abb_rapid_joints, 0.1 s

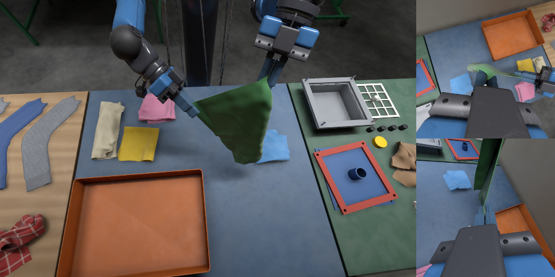R joints -11 -10 113 42 -64 -88, 468 -5 256, 46 70 -55, 85 -16 50, 6. L joints -6 4 137 9 -105 -12, 497 140 393, 57 -21 -80, -39 -92 -3, 6. Torso joints 841. Base. Camera 738 10 704, -39 5 -92, 0 100 6
T_ROB_R: MoveAbsJ [-10.8,-10.0,113.4,42.0,-64.1,-88.0], vmax, fine, tool0;
T_ROB_R: g_MoveTo 6.1;
T_ROB_L: MoveAbsJ [-5.6,4.2,137.1,9.3,-104.7,-12.4], vmax, fine, tool0;
T_ROB_L: g_MoveTo 6.3;
Set_torso [840.7];
Set_base [0.0,0.0,0.0];

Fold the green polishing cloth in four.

T_ROB_R: MoveAbsJ [-12.3,-11.1,116.6,36.6,-64.3,-83.6], vmax, fine, tool0;
T_ROB_R: g_MoveTo 6.4;
T_ROB_L: MoveAbsJ [-4.3,3.5,137.0,10.8,-103.6,-20.3], vmax, fine, tool0;
T_ROB_L: g_MoveTo 6.5;
